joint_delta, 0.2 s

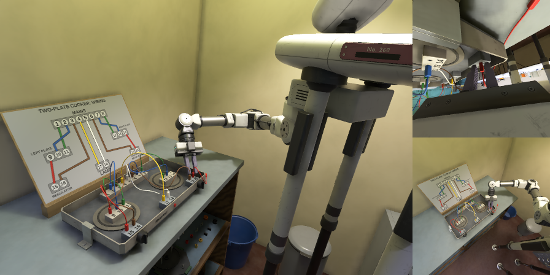R joints 26 78 -93 109 122 -87 -87, 493 266 69, -69 14 -71, -18 -98 -2, 17. Torso joints 673. Base. Camera -227 710 539, 77 -53 -35, -54 -84 9

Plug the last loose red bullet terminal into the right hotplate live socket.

R500500500500500500500505 B500500500
